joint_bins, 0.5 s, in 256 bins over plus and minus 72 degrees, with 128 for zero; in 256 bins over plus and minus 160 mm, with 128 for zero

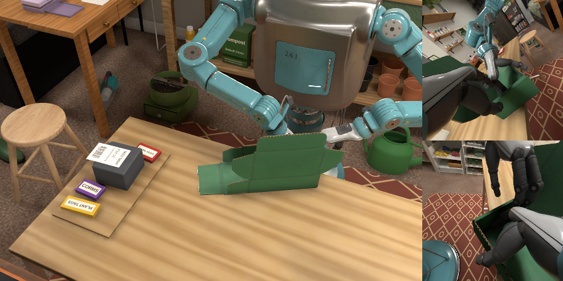R joints 88 15 -97 93 87 -52 27, 412 67 750, -49 0 -87, 49 82 -28, 75, tips 15 2 124, 21 92 126, 4 92 125. L joints 31 55 -29 128 71 -52 -15, 446 149 809, 14 -24 -96, -47 84 -27, 49, tips 15 -28 124, 20 -88 125, 4 -96 125. Torso joints 187. Base. Camera 1398 247 1728, -66 -32 -68, -42 91 -2

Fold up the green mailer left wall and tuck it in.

128 128 128 128 128 128 128 208 128 128 128 128 128 128 128 128 128 127 126 128 127 128 131 126 100 128 126 128 127 137 128 128 134 128 128 128 128 128
